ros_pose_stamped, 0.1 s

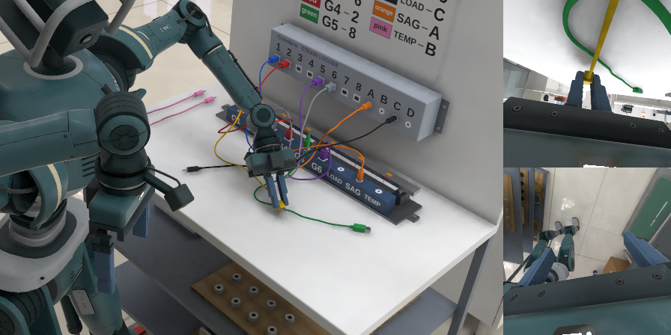R 312 -366 412, 0 0 -100, 0 -100 0, 110. L 417 330 33, 43 -60 -68, 82 58 2, 13. Base. Camera 611 -1077 1090, -16 81 -56, 97 25 8
right_pose: {position: {x: 0.3119, y: -0.3658, z: 0.4117}, orientation: {x: 1.000, y: 0.001, z: 0.000, w: 0.000}}
right_gripper: {position: 0.1100}
left_pose: {position: {x: 0.4169, y: 0.3299, z: 0.0325}, orientation: {x: 0.424, y: 0.812, z: -0.179, w: 0.360}}
left_gripper: {position: 0.0128}
base: {forward: 0.0000, left: 0.0000, turn_left: 0.000}

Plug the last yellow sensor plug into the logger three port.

right_pose: {position: {x: 0.3116, y: -0.3659, z: 0.4117}, orientation: {x: 1.000, y: 0.001, z: 0.000, w: 0.000}}
left_pose: {position: {x: 0.4123, y: 0.3421, z: 0.0716}, orientation: {x: 0.406, y: 0.823, z: -0.180, w: 0.354}}
left_gripper: {position: 0.0000}
base: {forward: 0.0001, left: -0.0001, turn_left: 0.000}
